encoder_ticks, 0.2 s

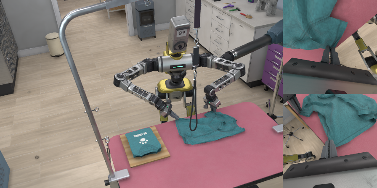R joints 97 50 -112 109 -69 24 -29, 464 -60 923, 24 73 -64, 95 -32 0, 2. L joints 98 40 -103 102 -83 98 8, 406 209 916, -18 24 -96, -80 -60 0, 6. Torso joints 374. Base. Camera 1963 -279 2189, -82 -1 -57, 5 100 -8
3147,2613,770,3294,1268,2326,1717,2,3165,2507,877,3214,1103,3167,2139,6,374,0,0,2048

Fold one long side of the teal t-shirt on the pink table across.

3147,2613,770,3294,1268,2326,1718,1,3165,2507,877,3210,1103,3167,2136,9,374,0,0,2048
